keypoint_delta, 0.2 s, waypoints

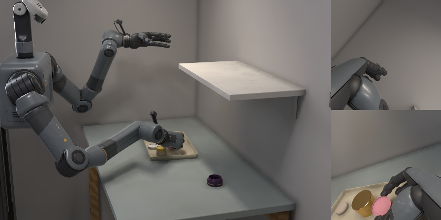R 31 706 1940, -12 53 84, 99 12 6, 22, tips 16 20 124, 26 71 125, 6 44 66, -13 41 59. L -22 301 2105, 82 11 -56, -57 5 -82, 96, tips 17 13 122, 29 -106 124, 6 -107 125, -18 -107 121. Camera 754, 0 28 96, 100 0 0

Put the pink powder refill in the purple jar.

R535486426540502506512499497t501506499i500494499m500501498r500501499 L500500500
